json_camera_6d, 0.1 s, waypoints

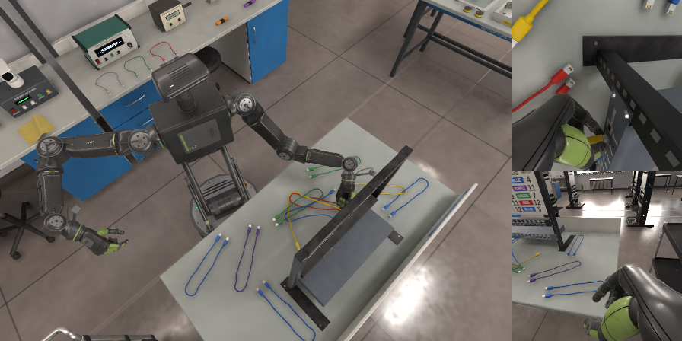R -502 252 1083, 56 3 83, 59 69 -42, 14, tips 15 26 124, 15 67 125, 7 43 74, -10 40 66, -21 39 60. L 417 192 1279, -13 87 -47, -6 -48 -87, 0, tips 12 -36 124, 16 -57 126, 7 -45 63, -10 -44 56, -22 -42 50. Base. Camera 1322, -6 -49 -87
{"right": {"position": [-0.502, 0.252, 1.083], "rotation": [0.584, -0.728, -0.360, 0.592, 0.685, -0.424], "gripper": 0.014, "thumb": [0.015, 0.026, 0.124], "index": [0.015, 0.067, 0.125], "middle": [0.007, 0.043, 0.074], "ring": [-0.010, 0.040, 0.066], "little": [-0.021, 0.039, 0.060]}, "left": {"position": [0.417, 0.192, 1.279], "rotation": [0.989, 0.086, -0.119, -0.062, -0.484, -0.873], "gripper": 0.000, "thumb": [0.012, -0.036, 0.124], "index": [0.016, -0.057, 0.126], "middle": [0.007, -0.045, 0.063], "ring": [-0.010, -0.044, 0.056], "little": [-0.022, -0.042, 0.050]}, "base": [0.000, 0.000, 0.000]}

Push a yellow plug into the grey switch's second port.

{"right": {"position": [-0.502, 0.252, 1.083], "rotation": [0.584, -0.728, -0.359, 0.592, 0.685, -0.425], "gripper": 0.014, "thumb": [0.015, 0.026, 0.124], "index": [0.015, 0.068, 0.125], "middle": [0.007, 0.043, 0.074], "ring": [-0.010, 0.040, 0.066], "little": [-0.021, 0.039, 0.059]}, "left": {"position": [0.417, 0.193, 1.279], "rotation": [0.989, 0.085, -0.119, -0.064, -0.485, -0.872], "gripper": 0.000, "thumb": [0.011, -0.035, 0.124], "index": [0.016, -0.061, 0.126], "middle": [0.006, -0.045, 0.064], "ring": [-0.011, -0.043, 0.056], "little": [-0.021, -0.042, 0.051]}, "base": [0.000, 0.000, -0.001]}
